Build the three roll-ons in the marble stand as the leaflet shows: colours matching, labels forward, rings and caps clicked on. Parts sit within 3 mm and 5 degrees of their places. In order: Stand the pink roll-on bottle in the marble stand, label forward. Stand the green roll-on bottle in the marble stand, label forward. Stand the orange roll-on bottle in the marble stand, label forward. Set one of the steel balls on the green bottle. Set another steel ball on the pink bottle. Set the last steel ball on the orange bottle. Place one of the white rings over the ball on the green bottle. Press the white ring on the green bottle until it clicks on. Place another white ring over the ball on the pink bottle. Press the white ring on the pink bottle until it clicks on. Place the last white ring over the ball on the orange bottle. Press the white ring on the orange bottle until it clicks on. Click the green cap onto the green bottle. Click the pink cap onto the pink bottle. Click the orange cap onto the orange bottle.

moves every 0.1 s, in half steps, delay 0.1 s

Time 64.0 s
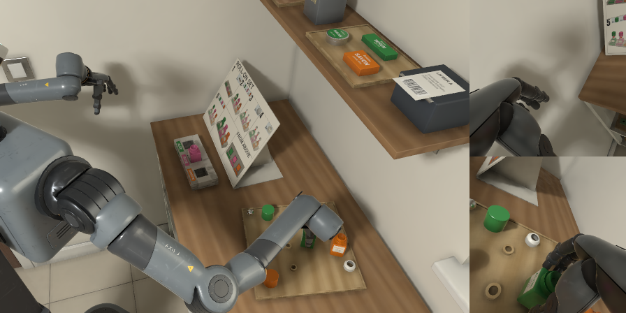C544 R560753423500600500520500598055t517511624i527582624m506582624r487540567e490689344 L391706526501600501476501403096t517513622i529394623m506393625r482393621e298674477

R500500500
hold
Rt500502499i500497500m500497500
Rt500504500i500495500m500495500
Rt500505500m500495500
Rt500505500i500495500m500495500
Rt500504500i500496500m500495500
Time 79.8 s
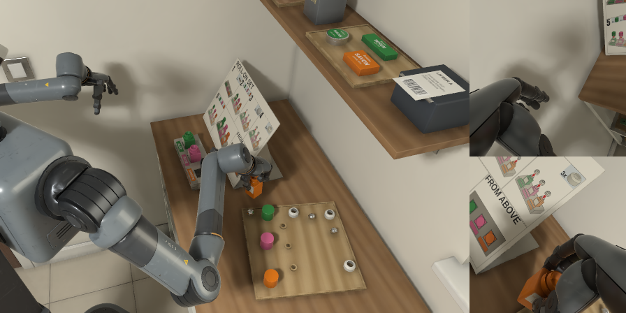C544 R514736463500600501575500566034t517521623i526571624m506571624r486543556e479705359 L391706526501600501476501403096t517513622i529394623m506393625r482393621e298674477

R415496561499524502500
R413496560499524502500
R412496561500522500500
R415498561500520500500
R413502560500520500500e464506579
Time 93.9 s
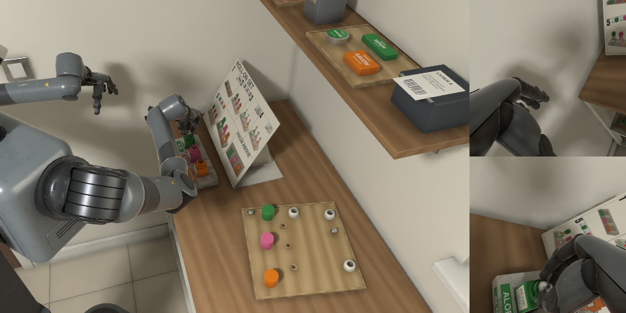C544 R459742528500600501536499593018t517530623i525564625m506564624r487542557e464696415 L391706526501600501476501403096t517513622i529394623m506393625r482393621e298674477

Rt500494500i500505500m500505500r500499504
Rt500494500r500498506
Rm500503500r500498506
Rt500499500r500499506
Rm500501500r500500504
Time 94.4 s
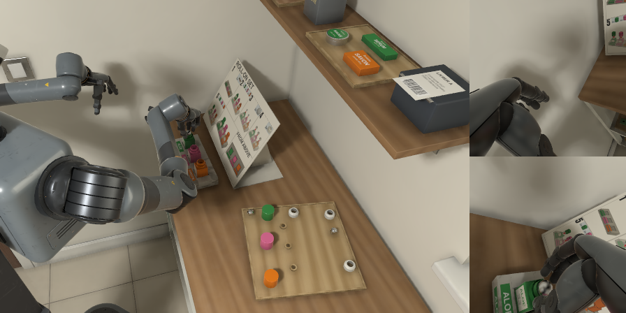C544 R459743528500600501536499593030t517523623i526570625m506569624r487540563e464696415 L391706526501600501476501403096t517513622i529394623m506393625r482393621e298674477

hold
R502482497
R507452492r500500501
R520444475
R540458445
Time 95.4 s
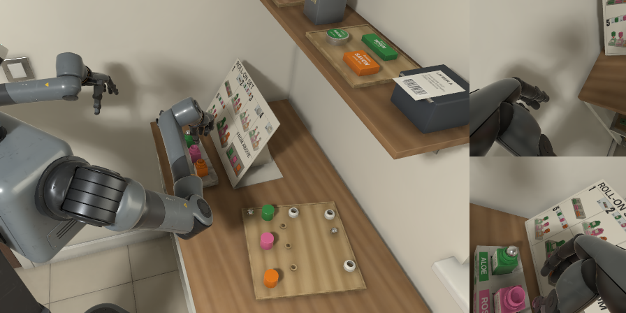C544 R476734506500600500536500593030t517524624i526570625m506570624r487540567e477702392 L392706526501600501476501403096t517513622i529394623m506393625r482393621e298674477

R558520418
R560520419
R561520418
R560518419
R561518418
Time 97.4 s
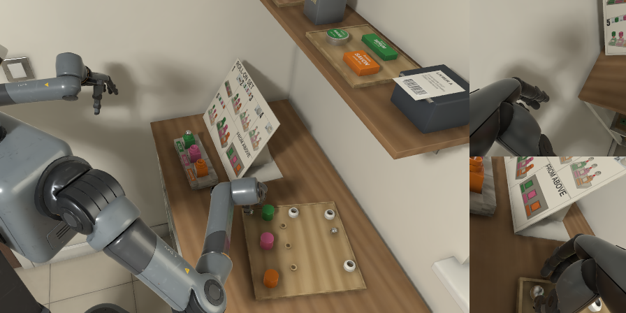C544 R516757449499600500536500593025t517527623i525567624m506569624r487540566e483696342 L391706526501600501476501403096t517513622i529394623m506393625r482393621e298674477

R500516500t500498500i500501500m500500501r500500501
hold
R501500498t500497501
R500500500
hold
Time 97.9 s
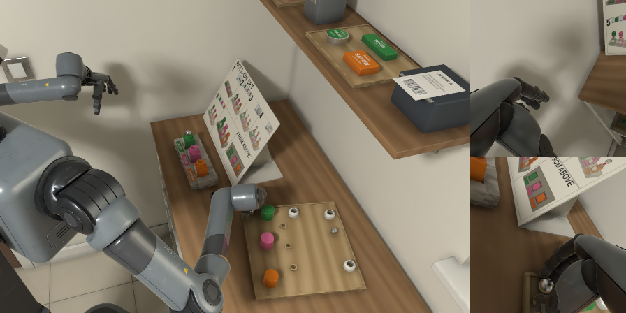C544 R516760449500600500536500593026t517526623i525568624m506568625r487540567e483696342 L391706526501600501476501403096t517513622i529394623m506393625r482393621e298674477

hold
hold
hold
R501498498
hold
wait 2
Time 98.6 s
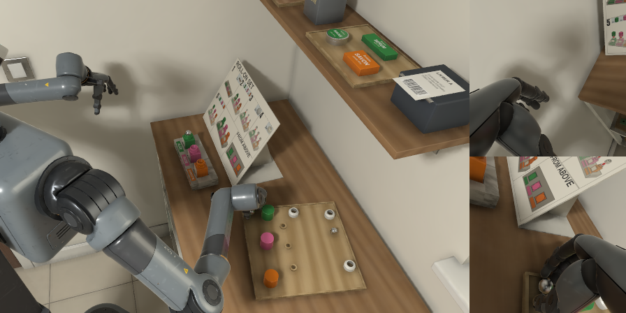C544 R516760449500600500536500593026t517526624i525568624m506568625r487540567e483696342 L391706526501600501476501403096t517513622i529394623m506393625r482393621e298674477

Rt500506500i500496501m500494500
hold
Rt500506500i500495500m500494500
Rt500502499m500498499
Rt500506498i500496499m500497498r500500498
Rt501511496i500494498m500495497r500500497
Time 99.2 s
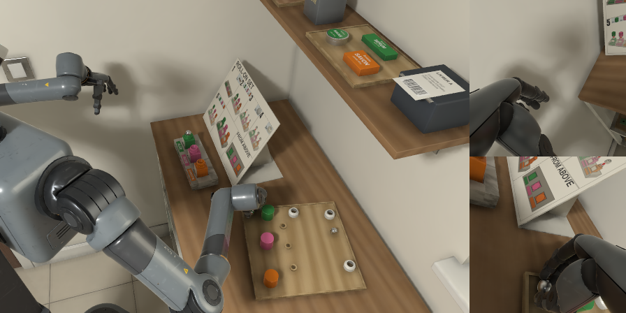C544 R516760449500600500536500593017t517530624i525564625m506563625r487540567e483696342 L391706526501600501476501403096t517513622i529394623m506393625r482393621e298674477

Rt501514496m500495498
R500500500i500494498m500495498r500500497
R497482505t501512497r500500497
R491450511r500500497
R476434528r500500497
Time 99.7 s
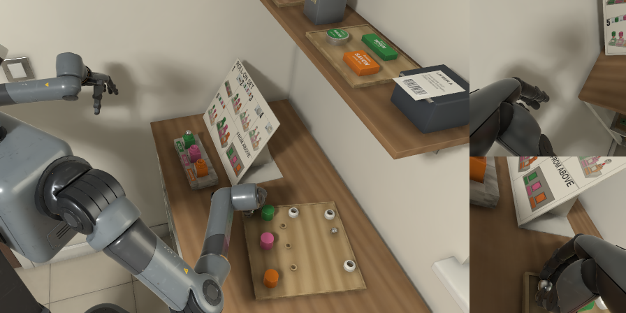C544 R516757450500600500536500593014t517532623i525563625m506562624r487540562e484695342 L391706526501600501476501403096t517513622i529394623m506393625r482393621e298674477

R456438550500498500500
R442452570r500500497
R437464579500498500500 L499500502
R433472581500496500500
R433476581500496500500r500501499
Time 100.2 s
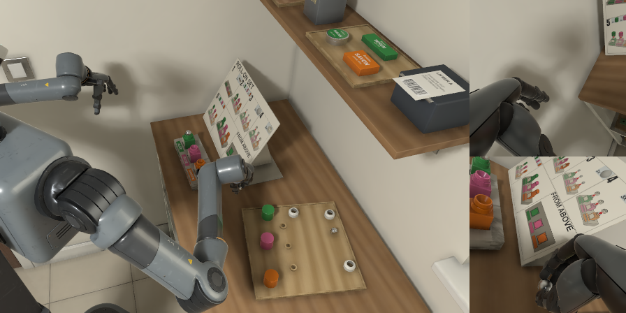C544 R502744466500600500535500594014t517532623i525563625m506562624r487540558e485699356 L391706526501600501476501403096t517513622i529394623m506393625r482393621e298674477

R432478583500496500500
R431478580
R431480580502498501500r500501499
R433480581502496501500
R433480581
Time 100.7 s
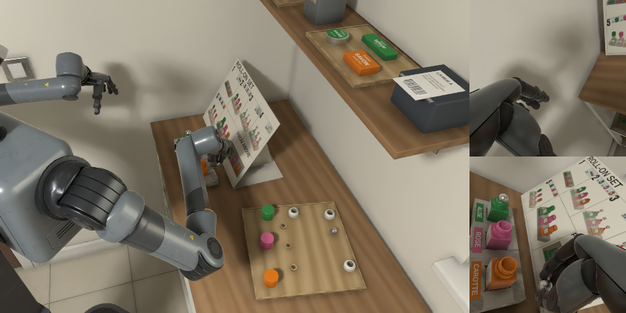C544 R484738489499600500532500595014t517532623i525563625m506562624r487542557e481703379 L391706526501600501476501403096t517513622i529394623m506393625r482393621e298674477

R432482583500498500500
R437490574501498498500
R447498561
R466504540500498500500
R485502517
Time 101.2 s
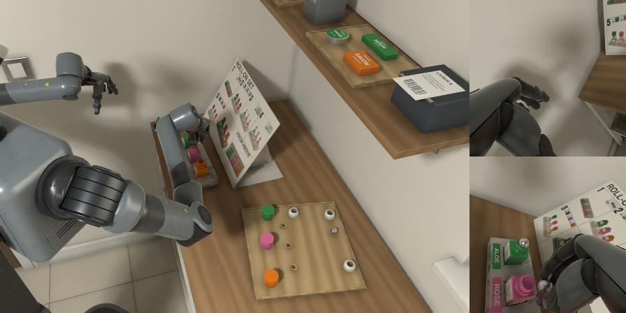C544 R467735508500600500530500595014t517532623i525563625m506562624r487542557e474702398 L391706526501600501476501403096t517513622i529394623m506393625r482393621e298674477

R499500502502500501500
hold
R501498498 L501500498
hold
R499502502
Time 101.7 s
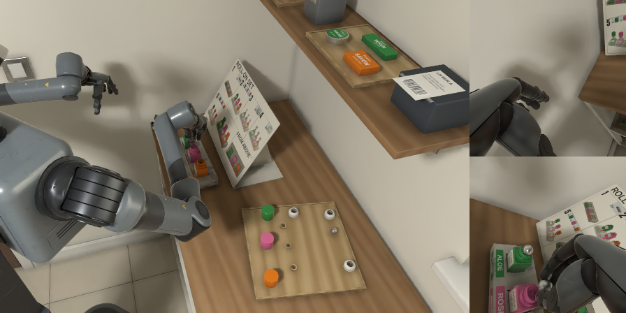C544 R467736509500600500530500596014t517532623i525563625m506562624r487542557e474702398 L391706526501600501476501403096t517513622i529394623m506393625r482393621e298674477

R497516501
R497530498
R499532497
R500524500e502500497
R500512500
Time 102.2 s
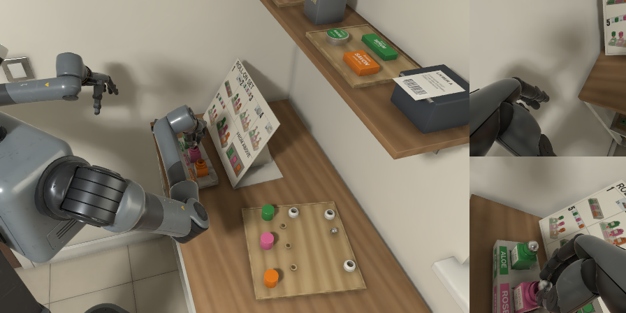C544 R466741509500600500530500596014t517532623i525563625m506562624r487542557e473703397 L391706526501600501476501403096t517513622i529394623m506393625r482393621e298674477

hold
hold
Rt502509498i500495499m500496499r500501500
R500502500t501503500i500498500m500499500r500501500
Rt500499500i500501500m500501500r500499500
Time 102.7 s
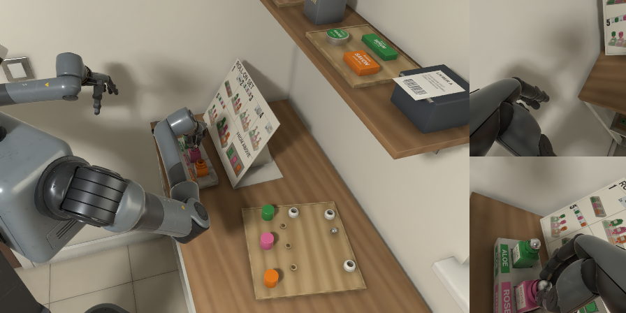C544 R466742509500600500530500596015t517531624i525563625m506562624r486543557e473703397 L391706526501600501476501403096t517513622i529394623m506393625r482393621e298674477

Ri500501500m500502500r500499500
Rt500499500i500502500m500502500
Rt500498500i500503500m500503500
Rt500494500i501506500m500506500r500500502
Rt500491499i501506500m500507500r500499505
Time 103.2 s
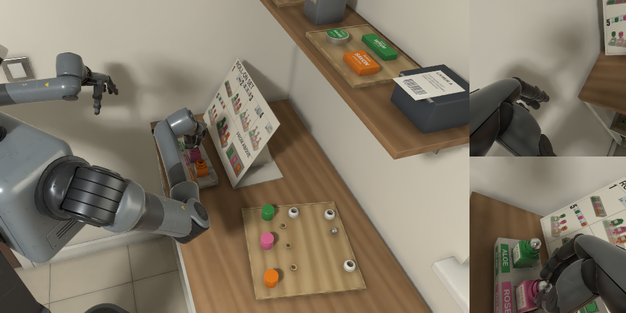C544 R466742509500600500530500596023t517528624i525567625m506567624r487542557e473703397 L391706526501600501476501403096t517513622i529394623m506393625r482393621e298674477

Rr500498506
Rt500496500r500499506
Ri500501500m500501500r500500505
hold
Rr500500502
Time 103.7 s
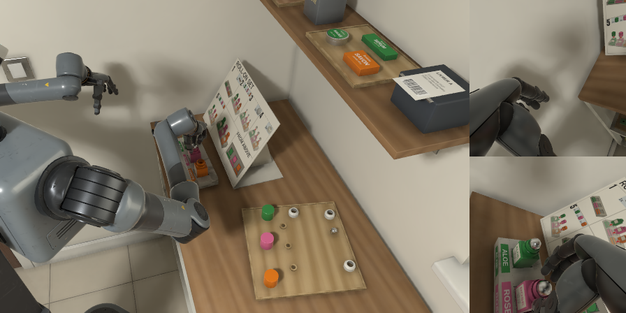C544 R466742509500600500530500596035t517521624i526572625m506572624r487540566e473703397 L391706526501600501476501403096t517513622i529394623m506393625r482393621e298674477

hold
R501494498
R503466495
R509442485
R527446458500502500500
R547468430500506500500
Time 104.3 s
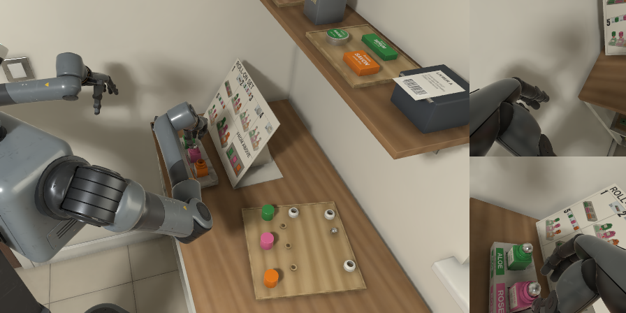C544 R469733505500600500530500595035t517521624i526572625m506572624r487540566e477702394 L391706526501600501476501403096t517513622i529394623m506393625r482393621e298674477

R558492416500508500500
R560504412498508499500
R559512414497510501500
R558516418499510502500 L497500501
R563518421500510500500
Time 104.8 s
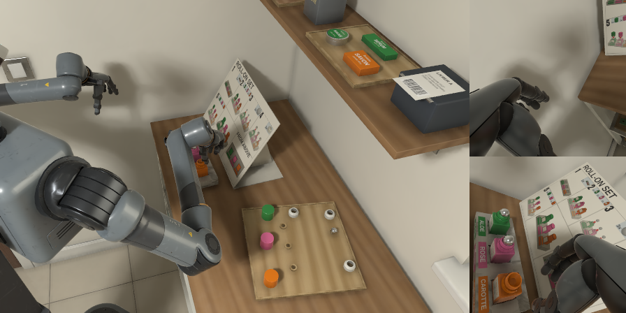C544 R485734482499600500538500592035t517521624i526572625m506572624r487540566e482704371 L391706526501600501476501403096t517513622i529394623m506393625r482393621e298674477

R569516425498512499500e511486423
R575516429498512499500e512482430
R581516434500512500500
R583514440500512500500
R587512445500514500500
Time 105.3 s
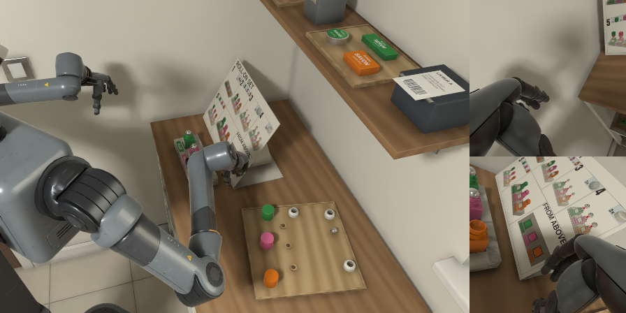C544 R506738463500600500548500588035t517521624i526572625m506572624r487540566e484700353 L391706526501600501476501403096t517513622i529394623m506393625r482393621e298674476

R589512449500514500500
R592514452498512499500
R593512458498512499500
R595510462500514500500
R597510463500512500500
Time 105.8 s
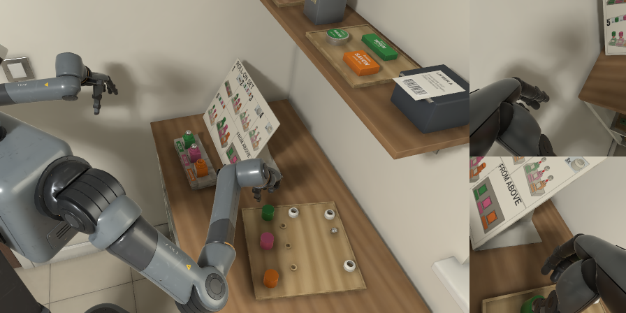C544 R531741451499600500559500581035t517521624i526572625m506572624r487540566e486695347 L391706526501600501476501403096t517513622i529394623m506393625r482393621e298674476

R596510464500512500500
R596510464501512498500
R598510465501512498500
R598510465500512500500
R596510464500510500500
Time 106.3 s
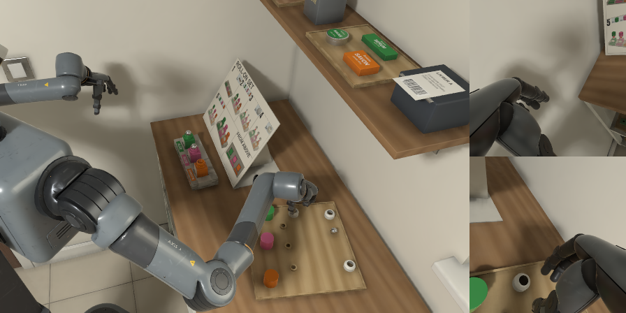C544 R557745441499600500567500574035t517521624i526572625m506572624r487540566e490691350 L391706526501600501476501403096t517513622i529394623m506393625r482393621e298674476

R596512464499510497500
R593514465499510497500
R580520471
R562522479500504500500
R532516489
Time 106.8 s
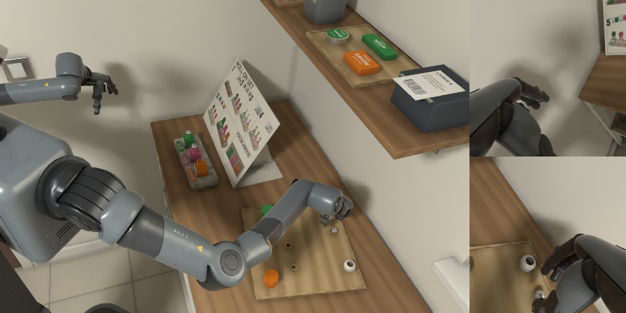C544 R580749433499600500572501569035t517521624i526572625m506572624r487540566e495687359 L391706526501600501476501403096t517513622i529394623m506393625r482393621e298674476

R509506496 L500500500
hold
hold
hold
R502526501
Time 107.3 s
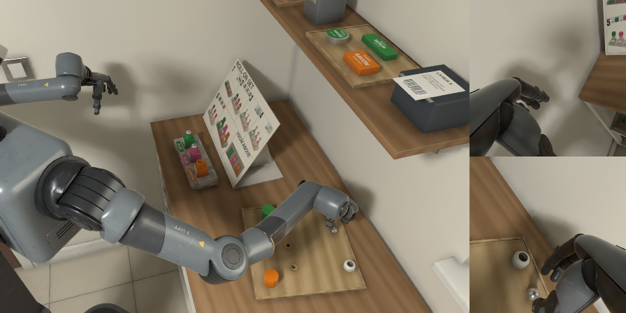C544 R581750432500600500572500569035t517521624i526572625m506572624r487540566e496687360 L391706526501600501476501403096t517513622i529394623m506393625r482393621e298674477

R502550501
R501550503
R501534503
R500516500
R500504500
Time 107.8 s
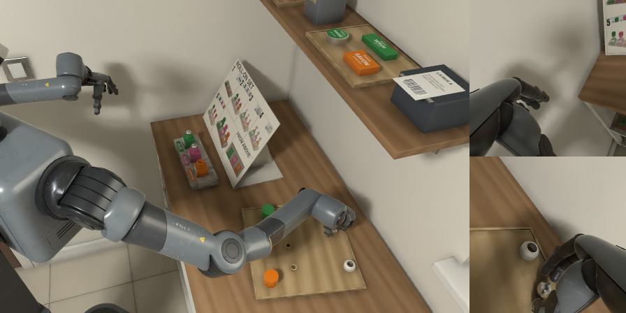C544 R582760433499600500572500569035t517521624i526572625m506572624r487540566e495690366 L391706526501600501476501403096t517513622i529394623m506393625r482393621e298674477

hold
hold
Rt500503500i500497500m500498500
Rt500509500i499491500m500492500
Rt500507500i499494500m500494500
Rt500505499i500497499m500498499
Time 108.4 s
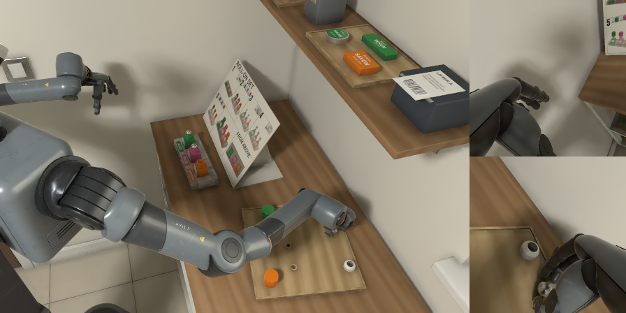C544 R582760433500600500572500569022t517527624i525565625m506566624r487540566e495690366 L391706526501600501476501403096t517513622i529394623m506393625r482393621e298674477

Rt500501500i500497500m500498500
Rt500503500i500495500m500496500
hold
Rt500504500m500496500
Rt500503499m500500499
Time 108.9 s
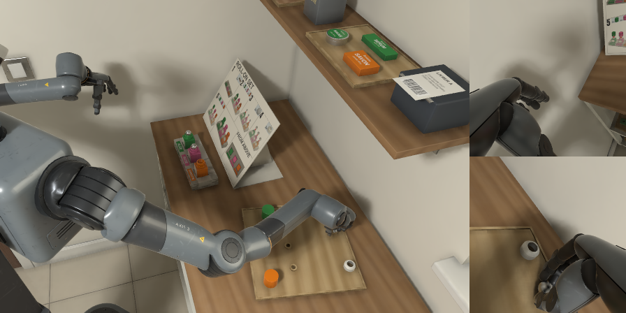C544 R582760433500600500572500569017t517529624i525562625m506563625r487540566e495690366 L391706526501600501476501403096t517513622i529394623m506393625r482393621e298674477

Rt501508498i500496499m500498499r500500498
Rt501512496i499493498m500496498r500500497
Rm500495498
R497494501t501512497i499492498m500494498r500500497
R491468504r500500497
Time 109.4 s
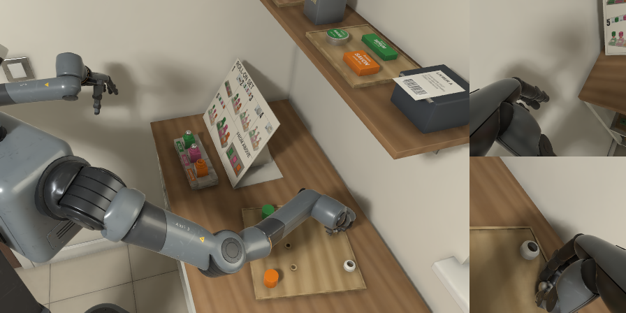C544 R582760433499600500572500569014t517531623i525561625m506563624r487540563e495690365 L391706526501600501476501403096t517513622i529394623m506393625r482393621e298674477

R480440507
R450436517500498500500r500500497e496492444
R422450528500496500500
R407466535500494500500
R402478539500494500500r500501498
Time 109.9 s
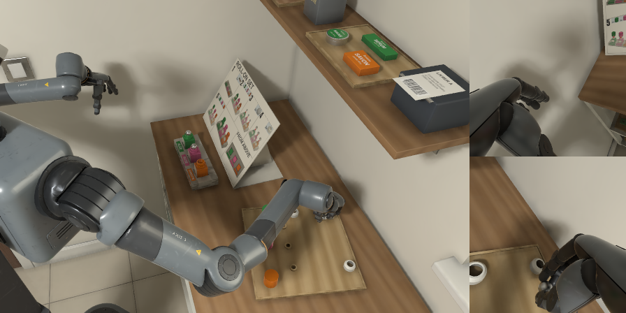C544 R566746438500600500571500571014t516531623i525560625m506562624r487540559e492690352 L391706526501600501476501403096t517513622i529394623m506393625r482393621e298674477

R402486539500492500500
R402488539499492502500
R402490539499492502500r500501499
R401490541502492501500
R403490542502490501500
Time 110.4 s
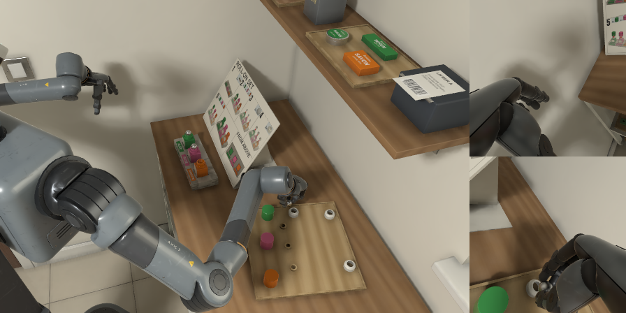C544 R539743449500600500566499576014t516531623i525560625m506562624r487542557e487695348 L391706526501600501476501403096t517513622i529394623m506393625r482393621e298674477

R403488545499490502500
R406488548499490502500
R407488549500492500500e493514524
R406488551500492500500
R408486552500492500500
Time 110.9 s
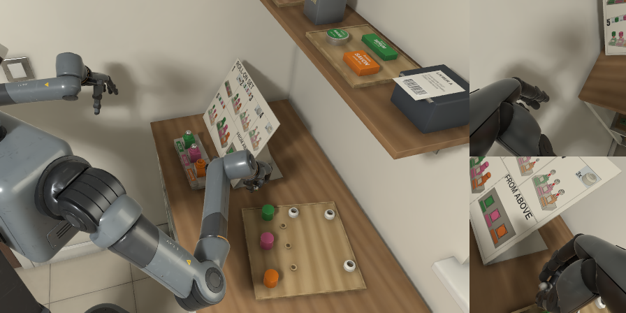C544 R514739462500600500559500581014t516531623i525560625m506562624r487542557e484700354 L391706526501600501476501403096t517513622i529394623m506393625r482393621e298674477

R410486556499490502500
R413486560499490502500
R415486563500492500500
R417486564502494501500
R418488563502494501500
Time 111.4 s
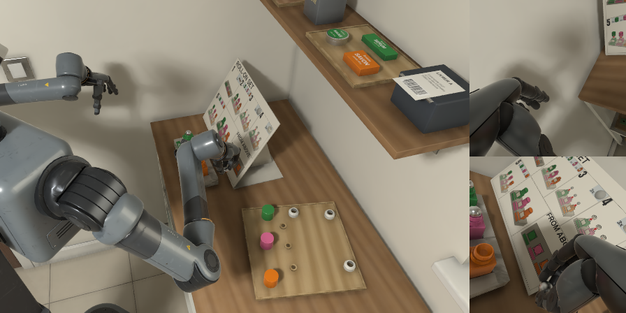C544 R490736478500600500553500585014t516531623i525560625m506562624r487542557e480705369 L391706526501600501476501403096t517513622i529394623m506393625r482393621e298674476

R418490563500492500500
R429500556
R444506543e486504547
R469506524502498501500
R491502507 L503498499
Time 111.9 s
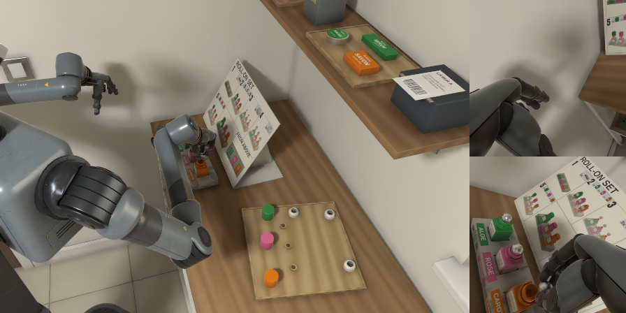C544 R473736491500600500549500587014t516531623i525560625m506562624r487542557e476706383 L391706526501600501476501403096t517513622i529394623m506393625r482393621e298674477

hold
hold
hold
Rt503512496i499493497r500501499
R497508501 L497500501
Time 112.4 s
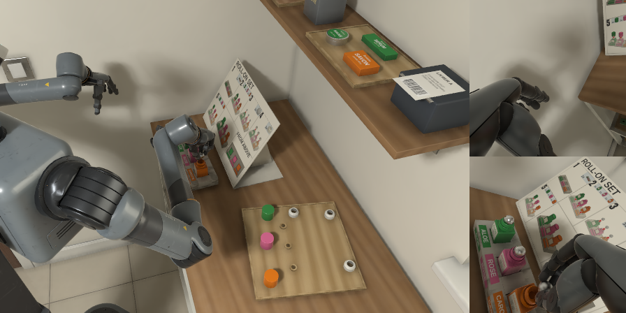C544 R473736491500600501549500587014t517531623i525560625m506562624r487542557e476706382 L391706526501600501476501403096t517513622i529394623m506393625r482393621e298674477

R497524501 L498500499
R497532501
R500528500
R500518500
hold
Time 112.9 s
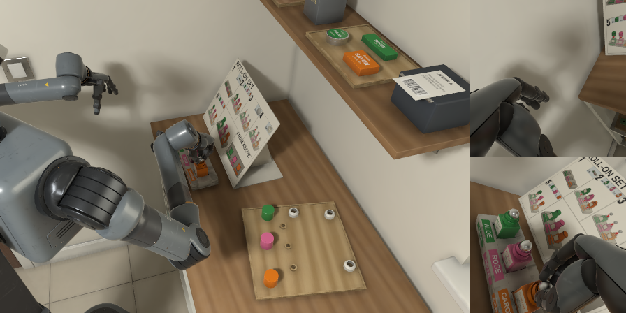C544 R473742492500600501549500587014t518531623i525561625m506562624r486543556e474708382 L391706526501600501476501403096t517513622i529394623m506393625r482393621e298674477

R500502500
hold
Rt501512497m500496499
R500502500t500506498i500496499m500498499
Rt501500500i500500501m500499500
R500502500t500499500i500501500m500501500
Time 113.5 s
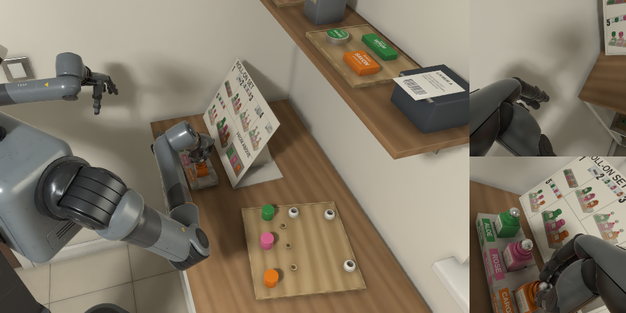C544 R473742492500600501549500587015t517530623i525561625m506562624r486543556e474708381 L391706526501600501476501403096t517513622i529394623m506393625r482393621e298674477

Rt500499500i500502500m500502500
Rt500498500i500502499m500503500
Rt500498500i500503500m500503500
Rt500491500i501510500m500508500r500499504
Rt500487500i501513500m500512500r500497506
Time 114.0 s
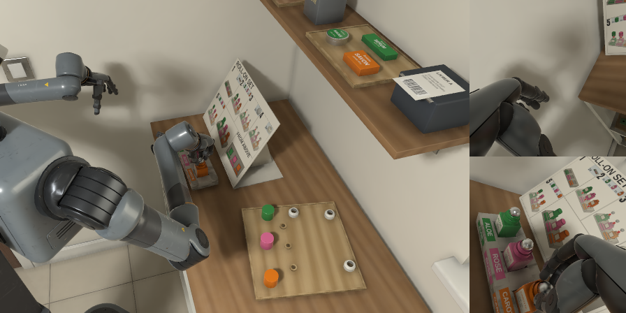C544 R473742492500600501549500587021t517527623i525564625m506566624r486543556e474708381 L391706526501600501476501403096t517513622i529394623m506393625r482393621e298674477

Rt500490500i501511500r500498507
Rt500496500r500499506
Rr500500504
R501500498r500500503
hold
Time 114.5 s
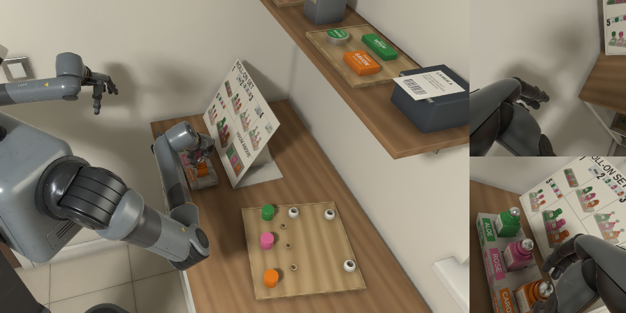C544 R473742492500600501549500587043t517517623i526576625m506577624r487540565e474708381 L391706526501600501476501403096t517513622i529394623m506393625r482393621e298674477

hold
R504480498
R506448494
R524440479498502499500
R551462454498506499500
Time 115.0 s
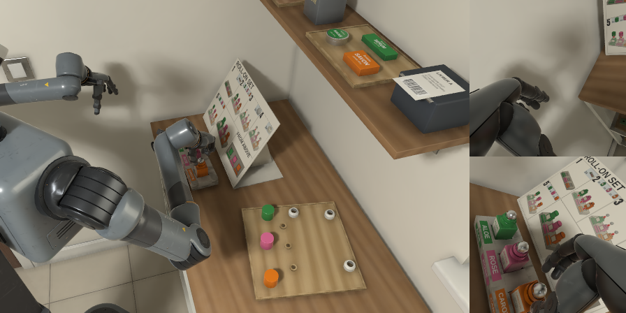C544 R474735491500600501549499587043t517517623i526576625m506577624r487540567e476706381 L391706526501600501476501403096t517513622i529394623m506393625r482393621e298674477

R574490435500510500500
R584512429499514502500e520492428
R587522433499516502500e515490432
R587524440500516500500e510490441
R589524449500518500500e507490453
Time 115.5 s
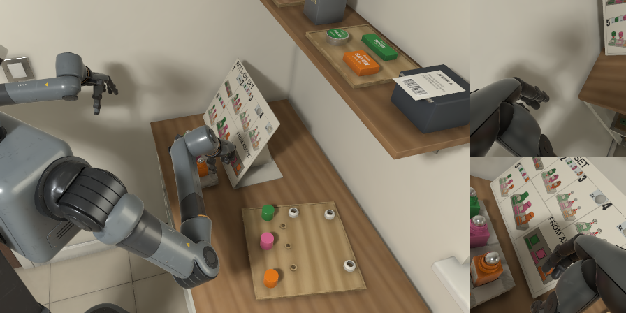C544 R495736473499600500559500581043t517517623i526576625m506577624r487540567e481704363 L391706525501600501476501403096t517513622i529394623m506393625r482393621e298674477

R592524452500518500500
R597522455500518500500
R599520459498518499500
R602518463499518497500
R600518465501518498500
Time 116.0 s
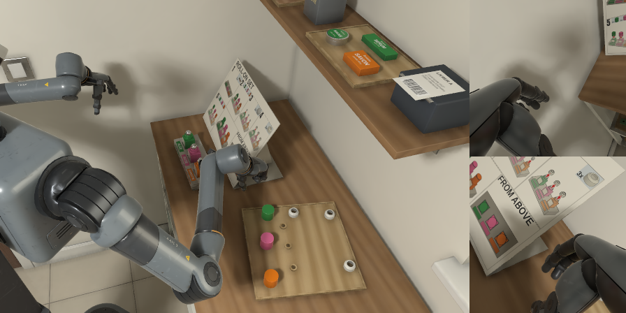C544 R521742461499600500572501570043t517517623i526576625m506577624r487540567e483701357 L391706526501600501476501403096t517513622i529394623m506393625r482393621e298674477

R602520466500518500500
R601522467500516500500
R592526471501512498500e516486508
R577528476501508498500
R550522483
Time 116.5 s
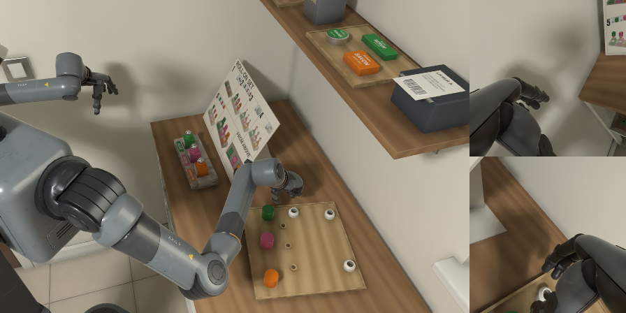C544 R548748453500600500581500559043t517517623i526576625m506577624r487540567e487698358 L391706526501600501476501403096t517513622i529394623m506393625r482393621e298674477

R521510492500502500500
hold
hold
hold
R500530500
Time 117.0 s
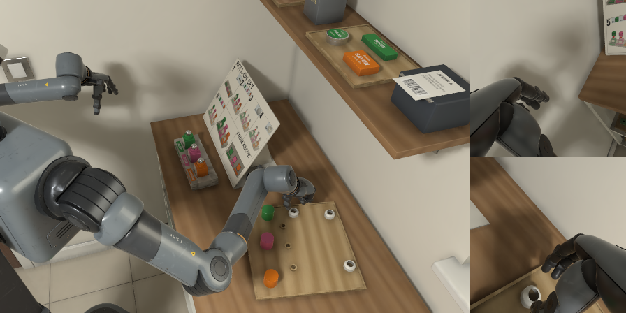C544 R552750451499600500581500558043t517517623i526576625m506577624r487540567e487698359 L391706526501600501476501403096t517513622i529394623m506393625r482393621e298674477

R500556500
R499556502
R502536501
R500518500
hold
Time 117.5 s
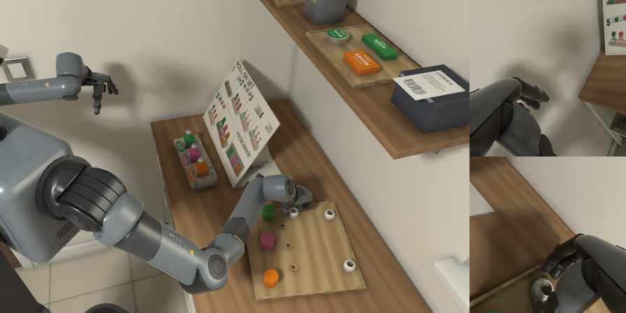C544 R552761451499600500581500558043t517517623i526576625m506577624r487540567e485700362 L391706526501600501476501403096t517513622i529394623m506393625r482393621e298674477

R498502499t499500500
hold
Rt499502500i500497500m500498500
Rt500504500i500495500m500496500
Rm500496500
Rt500505500i500495500m500496500
